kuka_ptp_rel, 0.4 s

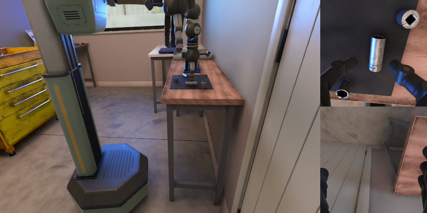R joints 137 56 -133 124 -75 19 61, 436 -315 1062, 0 0 -100, 0 100 0, 126, tips 0 -75 145, 23 74 147, 0 74 147, -23 74 147. L joints 87 2 -110 69 -71 4 -120, 563 -13 856, 1 1 -100, -14 -99 -1, 42, tips 0 31 144, 23 -98 133, 0 -29 146, -23 -103 129. Torso joints 770. Base. Camera 354 -914 1128, 3 90 -44, 100 -5 -5

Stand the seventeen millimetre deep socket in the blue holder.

R: PTP_REL {A1 0.00, A2 0.07, A3 -0.05, A4 -0.05, A5 0.00, A6 -0.02, A7 -0.12}
L: PTP_REL {A1 -0.48, A2 -1.46, A3 -0.53, A4 -2.15, A5 -0.04, A6 0.90, A7 -1.04}
L: GRIP(42.9)
